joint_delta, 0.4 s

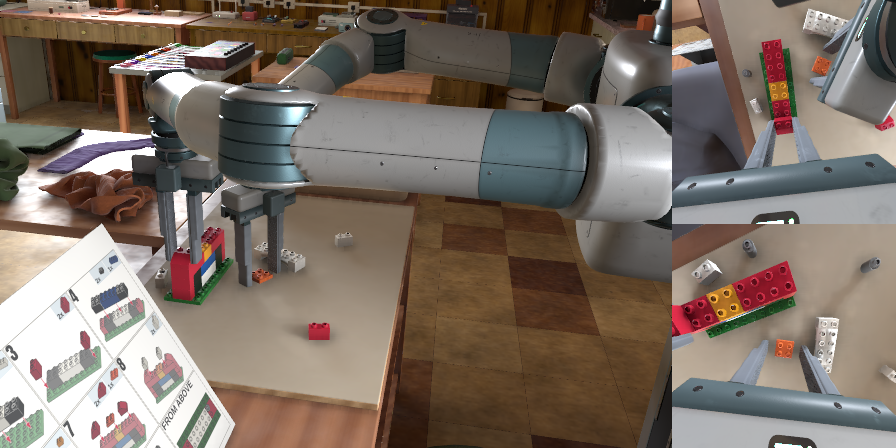R joints 95 10 -111 83 -83 71 96, 638 6 25, 0 0 -100, -43 -91 0, 58. L joints 93 19 -98 70 95 -85 -36, 728 107 94, -1 0 -100, -100 -7 1, 30. Torso joints 628. Base. Camera 254 974 580, 23 -89 -41, -96 -26 3

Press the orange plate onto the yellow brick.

R500500500501500500501442 L499501500501499501500532 B500500500
